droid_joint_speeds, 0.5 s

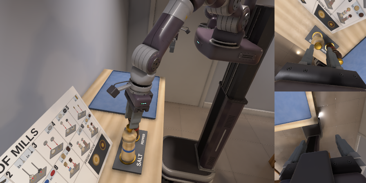R joints 7 11 45 126 -8 -2 1, 266 -210 1064, 0 0 -100, 0 -100 0, 94. L joints 51 64 2 71 9 38 152, 406 590 1042, 12 0 -99, 50 -87 6, 40. Torso joints 920. Base. Camera 346 1034 1431, 9 -85 -52, -98 -16 8

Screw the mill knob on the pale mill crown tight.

[0.00, 0.00, 0.00, 0.00, 0.00, 0.00, 0.00, 0.00, -0.03, 0.18, -0.09, -0.25, -0.25, 0.30, 0.43, 0.57, 0.000, 0.000, 0.000, 0.000]
